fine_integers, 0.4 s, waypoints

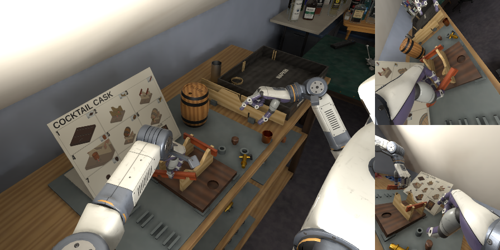R 445 -306 1010, 34 55 -76, 74 34 58, 46, tips 15 5 125, 15 88 125, 6 44 74, -10 41 66, -21 39 60. L 518 31 958, 8 14 -99, -21 97 11, 3, tips 19 -37 125, 22 -57 123, 2 -52 119, -13 -69 122, -28 -71 109. Camera 118 442 1653, 48 -58 -66, -77 -63 0
44454,-30561,101044,14271,25539,10759,4627,1534,489,12460,1481,8840,12544,605,4393,7395,-991,4052,6638,-2133,3862,6000,51769,3128,95823,-3201,30209,1921,298,1865,-3690,12501,2166,-5734,12284,208,-5241,11903,-1336,-6918,12181,-2790,-7088,10928

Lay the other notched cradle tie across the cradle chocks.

44451,-30572,101049,14271,25537,10768,4607,1532,519,12461,1483,8906,12538,606,4405,7349,-998,4066,6585,-2098,3849,5980,54582,-296,97561,317,28220,-2217,0,2008,-6400,11336,2077,-4690,11858,488,-4363,11338,-1291,-6975,12180,-2783,-7075,10927
